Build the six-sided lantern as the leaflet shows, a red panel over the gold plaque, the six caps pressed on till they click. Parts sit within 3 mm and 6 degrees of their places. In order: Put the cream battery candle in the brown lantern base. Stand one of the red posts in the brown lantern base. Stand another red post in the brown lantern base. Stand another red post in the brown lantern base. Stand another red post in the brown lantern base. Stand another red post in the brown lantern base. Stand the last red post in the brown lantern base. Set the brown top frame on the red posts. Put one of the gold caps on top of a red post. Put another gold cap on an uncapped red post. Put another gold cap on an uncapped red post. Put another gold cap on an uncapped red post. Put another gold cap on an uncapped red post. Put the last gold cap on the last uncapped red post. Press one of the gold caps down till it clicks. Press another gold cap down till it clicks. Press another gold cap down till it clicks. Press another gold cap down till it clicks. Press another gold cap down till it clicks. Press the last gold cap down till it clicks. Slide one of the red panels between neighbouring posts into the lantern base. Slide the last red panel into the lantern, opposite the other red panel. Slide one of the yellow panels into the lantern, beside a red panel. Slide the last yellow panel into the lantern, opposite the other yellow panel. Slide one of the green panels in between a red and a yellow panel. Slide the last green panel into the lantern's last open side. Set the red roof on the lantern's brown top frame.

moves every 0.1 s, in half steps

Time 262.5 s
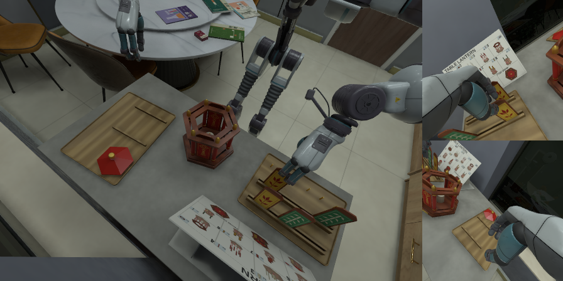C558 R442613415500600500482500402038t522529653i534587655m509588655e439549556 L572631309496600495559507581011t522458653i533426654m509426654e701545341

Lt500497500i500504500m500504500
L500504500t500497500i500504500m500504500
Lt500497500i500504500m500504500
Lt500496500i500504500m500505500
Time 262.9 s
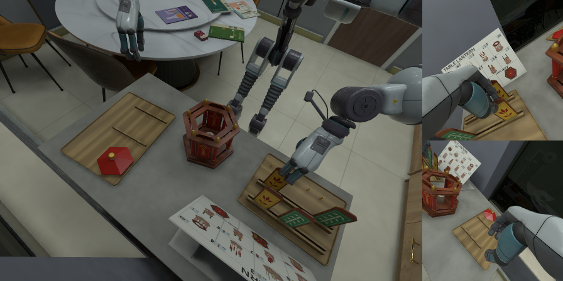C558 R442613416500600500482500402038t522529653i534587655m509588655e439550556 L572632309496600494559507580004t522455653i533431654m510431654e701545340

Li500504500m500505500
Lt499500500i500503500m499500500
Lt501491497i499503499m499503498
L500496500t502481493i498507497m499507496
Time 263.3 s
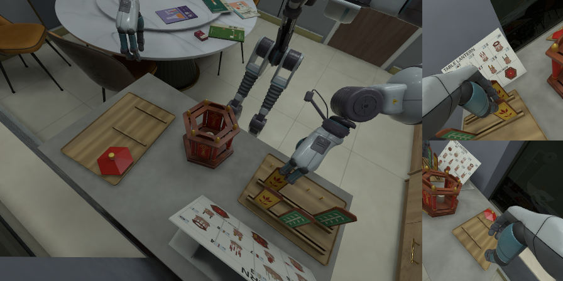C558 R442613416500600500482500402038t522529653i534587655m509588655e439550556 L572632309496600494559507580001t521455653i534433655m509432655e701545340

L500484500t503474490i498510495m499512494
L497466501
L492452506500502500500i498511495m498512494
L483444511500510500500
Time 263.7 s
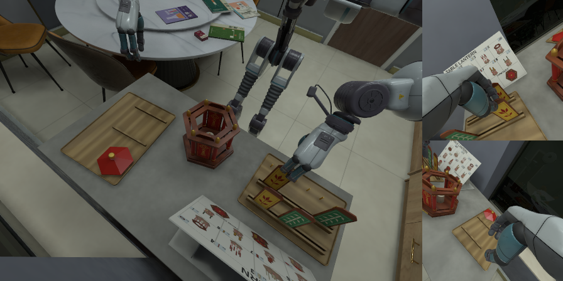C558 R442613415500600500482500402038t522529653i534587655m509588655e439550556 L572628309496600494559507580000t522452653i534433654m509433654e702544341

L474448518500522500500
L469452523500532500500e494478500
L463458525500536500500
L466460524500538500500
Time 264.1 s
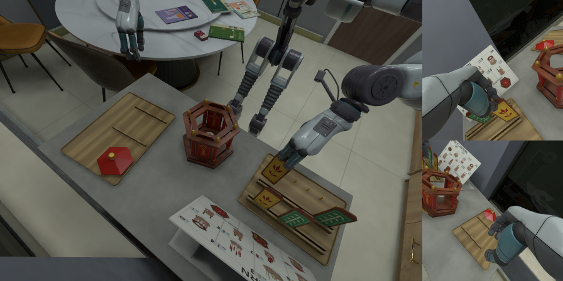C558 R442613415500600500482500402038t522529653i534587655m509588655e440548556 L566616313495600495573507567000t521452653i534433654m508433654e701540341

L469470523502540501500
L470468519502540501500
L472470520502540501500
L472470520500540500500
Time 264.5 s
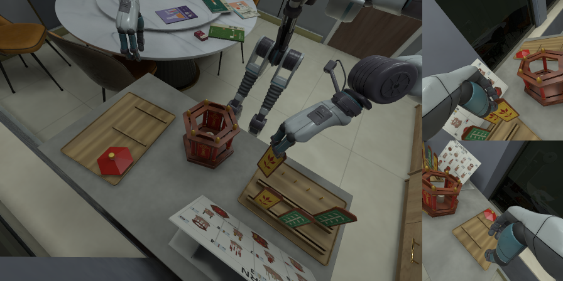C558 R442613416500600500482500402038t522529653i534587655m509588655e439549556 L560611318494600497589507545000t521452653i534433654m508433654e699537340

L472470518499540502500e482478491
L472472518501540503500
L475474517502540501500
L474472518502540501500
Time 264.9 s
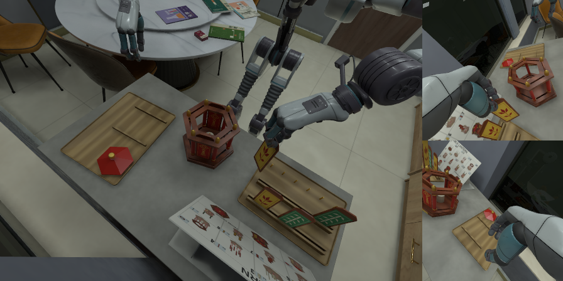C558 R442613416500600500482500402038t522529653i534587655m509588655e439549556 L555606321493600498597507522000t521452653i534433654m508433654e696534338

L472474518502540501500
L472476518502540501500e468488482
L472476518500540500500e466486482
L472476518500538500500
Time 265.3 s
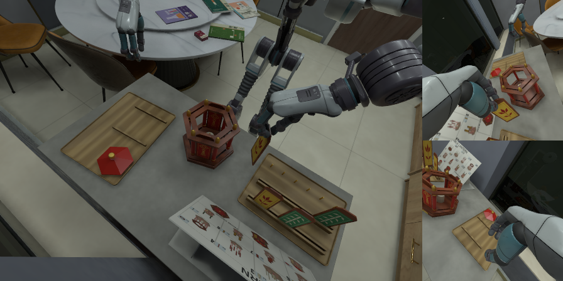C558 R442613415500600500482500402038t522529653i534587655m509588655e439550556 L550601325493600500600507494000t521452653i534433654m508433654e690531335

L472474520501538498500
L472472520501540498500
L471474522502540501500
L469474521502540501500e446492479
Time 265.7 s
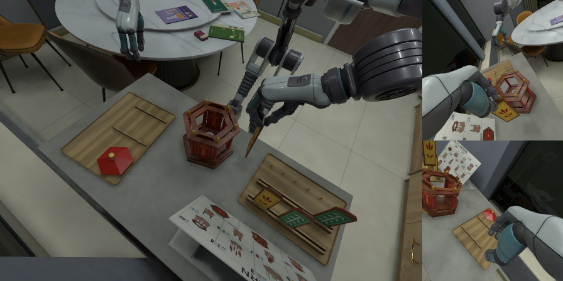C558 R442613416500600500482500402038t522529653i534587655m509588655e439550556 L543595329493600502593507464000t521452653i534433654m508433654e681531330

L467474522502540501500
L463470525500540500500
L462472529501540498500
L458466529501536498500
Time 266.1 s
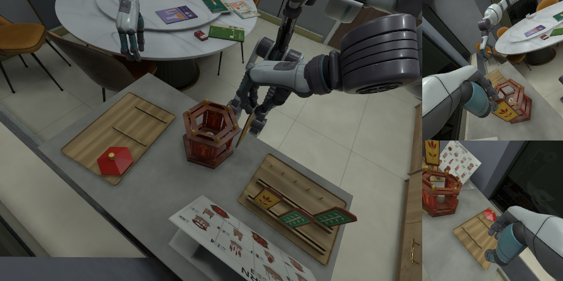C558 R442614416500600500482500402038t522529653i534587655m509588655e439549556 L538590333494600504582507443000t521452653i534433654m508433654e669529326

L458468529501532498500e430482483
L462476529500522500500e445484489
L470482523e464488494
L480490514500502500500e480492497
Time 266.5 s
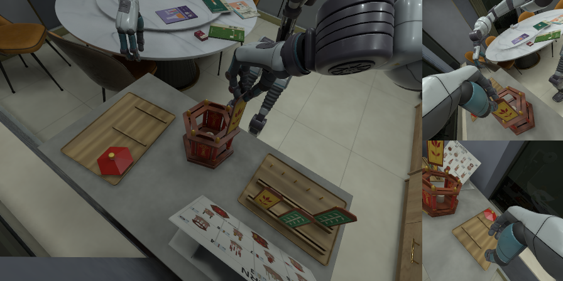C558 R442613415500600500482500402038t522529653i534587655m509588655e439550556 L529584340495600505569507428000t521452653i534433654m508433654e658527323

hold
hold
hold
Lt502477491i497512495
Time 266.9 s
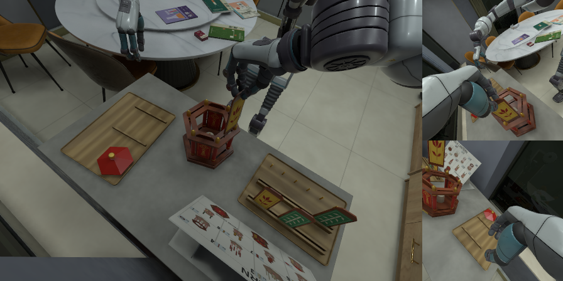C558 R442613416500600500482500402038t522529653i534587655m509588655e439549556 L528584340495600505569507428000t521452653i534433654m508433654e657526323

hold
hold
hold
L498504499
L496512501500502500500
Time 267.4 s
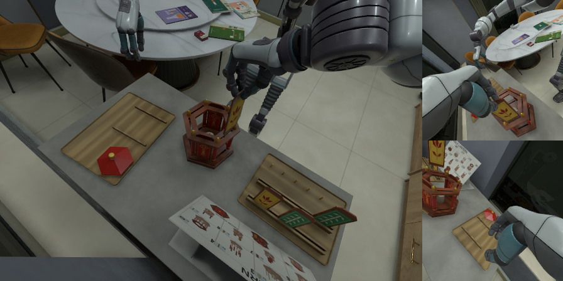C558 R442613416500600500482500402038t522529653i534587655m509588655e439549556 L528584340495600505569507428000t521452653i533433654m508433654e657526323

L494518500
L491522501500502500500
L492520499500502500500
L494520500
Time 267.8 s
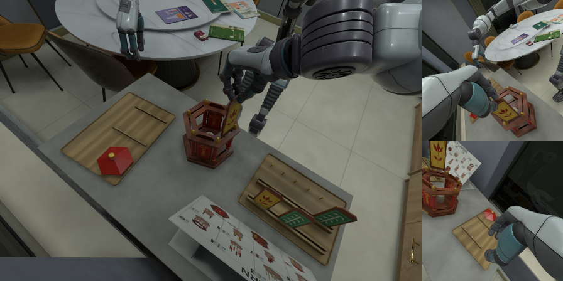C558 R442613415500600500482500402038t522529653i534587655m509588655e439549556 L526588340495600505568507427000t521452653i533433654m508433654e655528322

L497518501
L499518502
L502518501e498502499
L501518498e498502499
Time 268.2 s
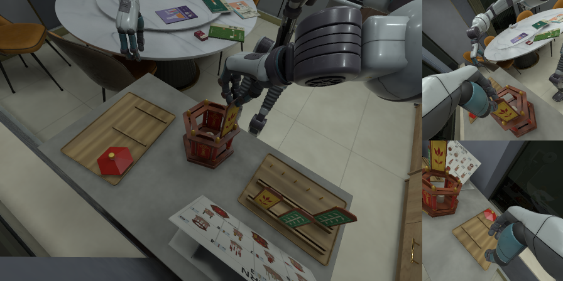C558 R442613415500600500482500402038t522529653i534587655m509588655e439549556 L526591341495600505567507427000t521452653i533433654m508433654e654530322

L500512500
hold
hold
hold
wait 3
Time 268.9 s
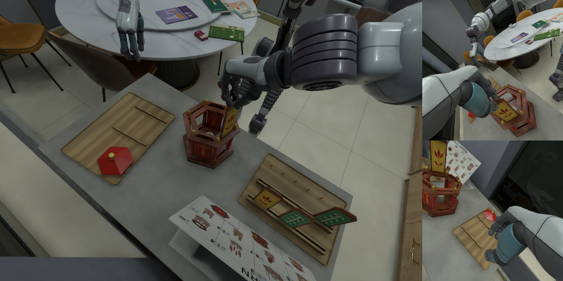C558 R442613415500600500482500402038t522529653i534587655m509588655e439550556 L526593341495600505567507427000t521452653i533433654m508433654e654530322

L500510500
L499524502500502500500
L499542502
L500556500e495520496
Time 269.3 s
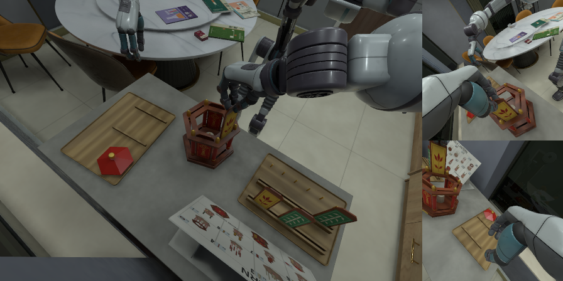C558 R442613416500600500482500402038t522529653i534587655m509588655e439550556 L526598341495600505567507426000t521452653i533433654m508433654e654532322

L500574500501500498500e491526495
L500584500e491530495
L500586500e491534495
L501576498e495530496
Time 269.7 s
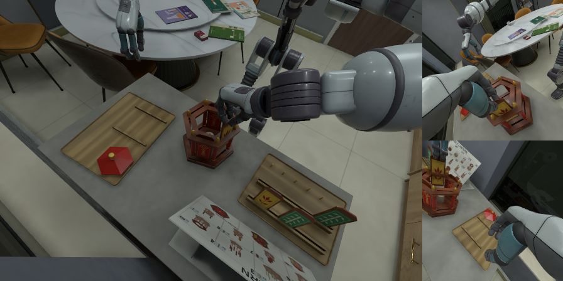C558 R442613415500600500482500402038t522529653i534587655m509588655e439549556 L526615341496600506567507426000t521452653i533433654m508433654e652538320

L500558500
L500536500t501477491
L500516500
hold
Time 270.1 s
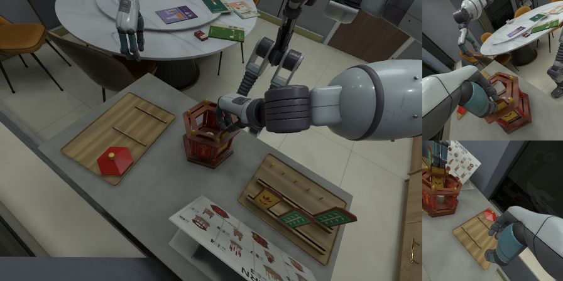C558 R442613415500600500482500402038t522529653i534587655m509588655e439550556 L526621341496600506567507426000t521452653i533433654m508433654e651542320

hold
L500498500498500499500
hold
hold
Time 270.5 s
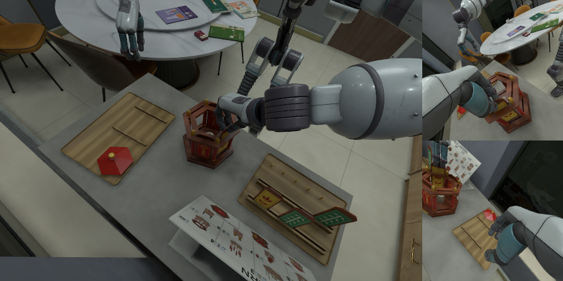C558 R442613416500600500482500402038t522529653i534587655m509588655e439550556 L526621341496600505567506426000t521452653i533433654m508433654e651541320

hold
hold
L500500500
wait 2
L500506500
L499510502
L501516503
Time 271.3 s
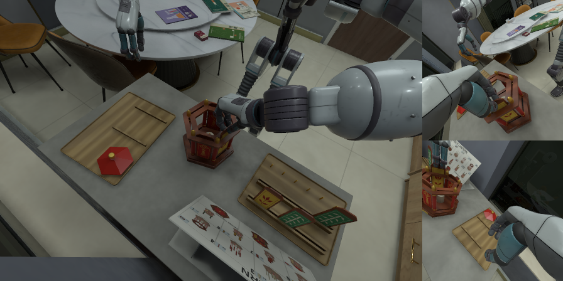C558 R442613416500600500482500402038t522529653i534587655m509588655e439550556 L526622341496600505567506426000t521452653i533433654m508433654e651542320

L501516503
L502518501
L500514500
L500516500
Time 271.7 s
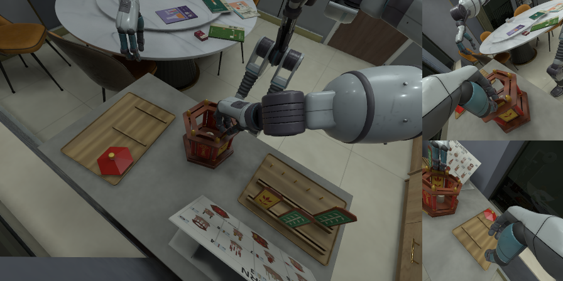C558 R442613415500600500482500402038t522529653i534587655m509588655e439550556 L526626341496600505567506426000t521452653i533433654m508433654e651544320

L498516499e498502499
L500518500e498502499
L500516500e498502499
L500510500
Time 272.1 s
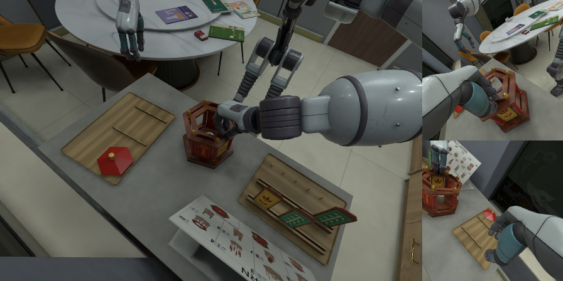C558 R442613415500600500482500402038t522529653i534587655m509588655e439550556 L526629341496600505567506426000t521452653i533433654m508433654e650545320

hold
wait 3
Lt500488496i499507497m500506497
L500500500t500501500i500501500m500501500
Li500499500m500499500
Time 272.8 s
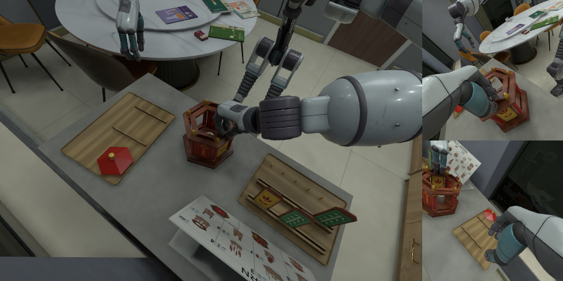C558 R442613416500600500482500402038t522529653i534587655m509588655e439550556 L526629341496600505567506426000t521453653i533433654m508433654e650545320

hold
Lt500500499i500499500m500499500
Li500499500m500499500
Lt500504500i500495500m500494500
Lt500509501i500490500m500488500
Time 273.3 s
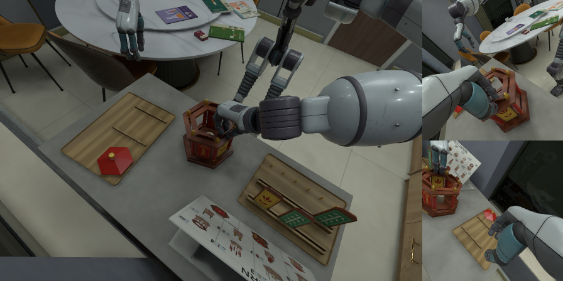C558 R442613415500600500482500402038t522529653i534587655m509588655e439550556 L526629341496600505567506426005t521455652i533430654m508430654e650545320

Lt500509501m500490500
L500498500t500506500m501494500
L500488500m501499500
L501478498t501500500
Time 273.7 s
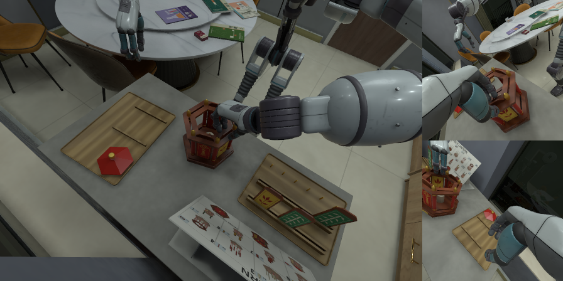C558 R442613415500600500482500402038t522529653i534587655m509588655e439550556 L526628341496600505567506426022t521463653i533421654m509421654e650545320

L505466493500498500500
L509462486500496500500i501500500
L517466476500486500500e531480507
L525478466502476501500e547480511
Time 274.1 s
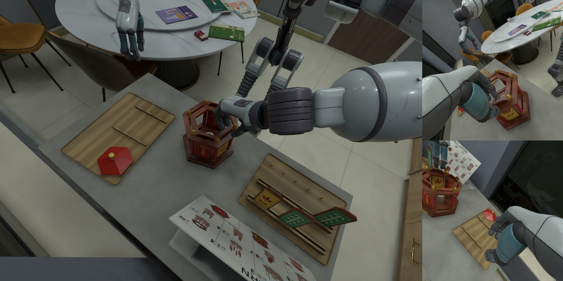C558 R442613416500600500482500402038t522529653i534587655m509588655e439550556 L528622339496600505570506429022t521463653i534421654m509421654e654542320

L532484458500466500500
L532488458500462500500
L529490460500460500500
L528492463499460502500
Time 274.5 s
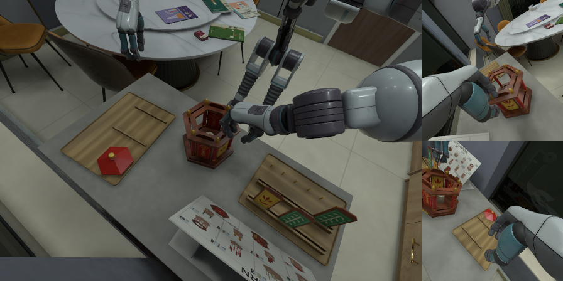C558 R442613415500600500482500402038t522529653i534587655m509588655e439549556 L534619330495600504585506448022t521463653i534421654m509421654e665539323

L525492465499460502500e549478518
L524492468500460500500
L522494468500458500500
L522496469498460499500
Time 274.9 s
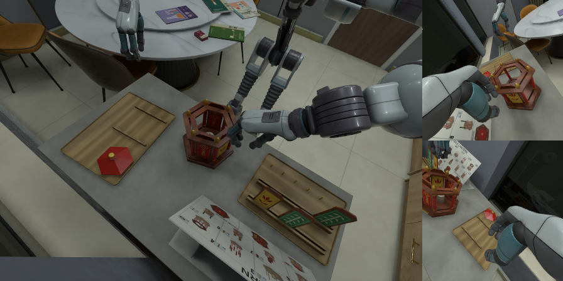C558 R442613416500600500482500402038t522529653i534587655m509588655e440550556 L538618324494600503596507474022t521463653i534421654m509421654e674534327

L524498468497460501500
L523498470499460502500
L523498470500460500500e535498515
L521498471500460500500e529504513
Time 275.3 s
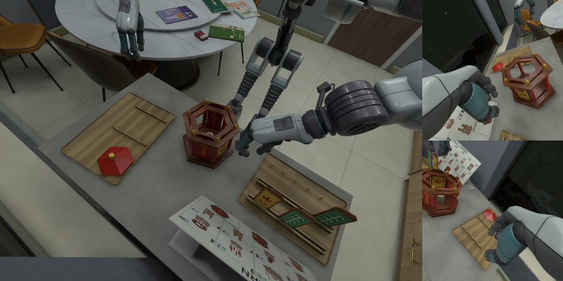C558 R442613415500600500482500402038t522529653i534587655m509588655e439550556 L543617318493600501600507502022t521463653i534421654m509421654e680532330

L522500469498460499500e526504511
L522498469498460499500
L523504472500460500500
L522500469500458500500
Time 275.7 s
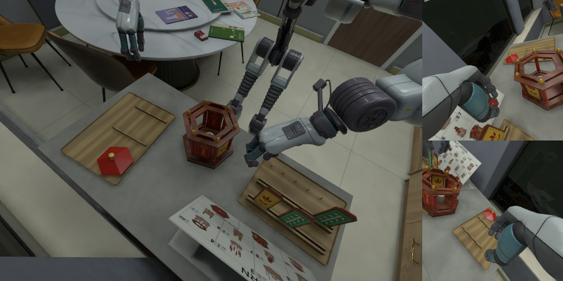C558 R442613416500600500482500402038t522529653i534587655m509588655e439550556 L547617311493600499595507530022t522463653i534421654m509421654e685533332

L522502468498458499500
L522504468498460499500
L525508466498460499500
L525508465500460500500e508506503
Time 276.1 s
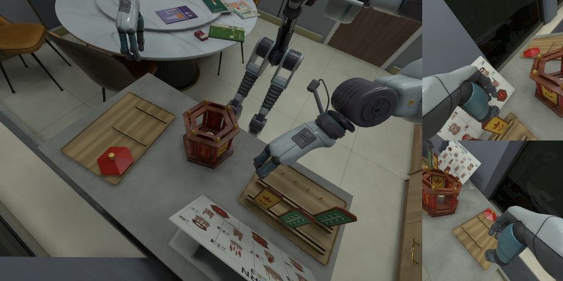C558 R442613416500600500482500402038t522529653i534587655m509588655e439550556 L551617306494600497585507552022t522463653i534421654m509421654e688535333

L529512461500460500500
L529516460498460499500
L527524461499464497500
L525530465499470497500
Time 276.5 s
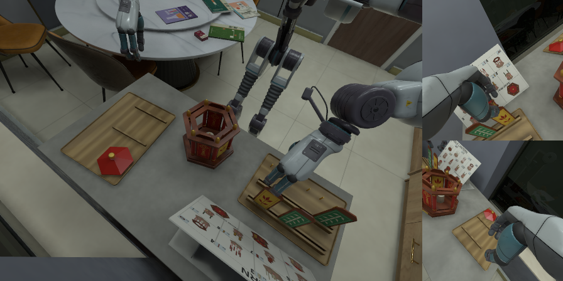C558 R442613416500600500482500402038t522529653i534587655m509588655e439550556 L557620297495600495565507576022t522463653i534421654m509421654e689537333

L518530473499482497500
L512526483
L505514491
hold
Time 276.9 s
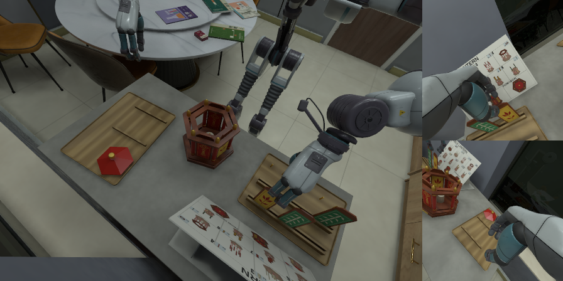C558 R442613415500600500482500402038t522529653i534587655m509588655e439550556 L560625292496600494559507580022t522463653i534421654m509421654e688539333

hold
hold
L500508500t500497500i500503500m500503500
L500516500t500495500i500504500m500505500
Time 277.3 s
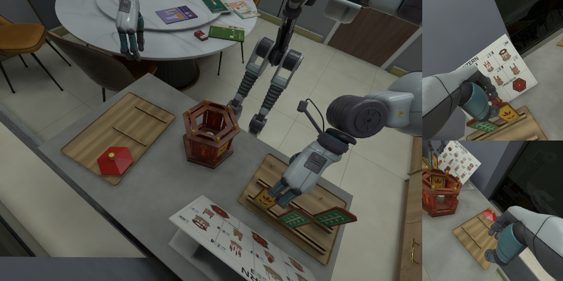C558 R442613416500600500482500402038t522529653i534587655m509588655e439550556 L560626293496600494559507580019t522462653i534423654m509422654e688540333

L502526501i500504500e492504497
L500530500t500495500i500505500m500505500e495504496
L500528500t500496500i500505500m500505500e497504497
L502528501t500496500i500505500m500505500e497510497
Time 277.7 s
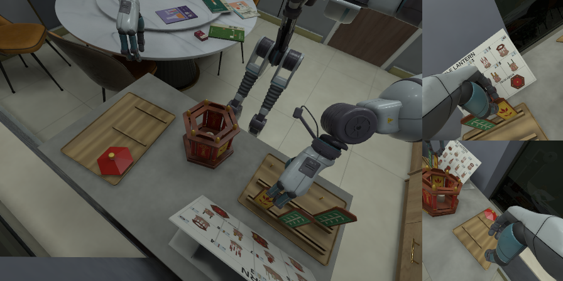C558 R442614416500600500482500402038t522529653i534587655m509588655e439550555 L560632293496600494559507580008t522456653i534428655m509428654e687541332

L499506497499500502500t500496500i500505500m500505500
Lt500496500i500505500m500505500
Lt500496500i500505500m500505500
Lt500495498i499502499m500502499
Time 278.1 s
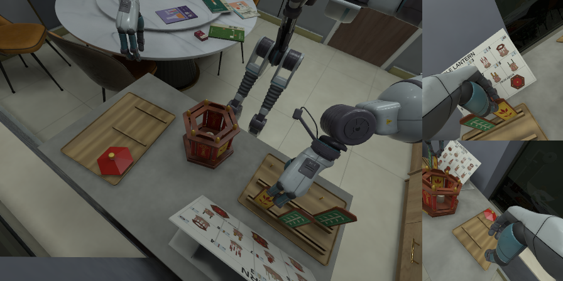C558 R442613416500600500482500402038t522529653i534587655m509588655e439549556 L560633293496600494559507580001t522455654i535433655m509433655e687541332

Lt501485494i498505497m499505496
Lt502476490i497509495m499509494
Lt503476490i497511495m499511494
L500492500
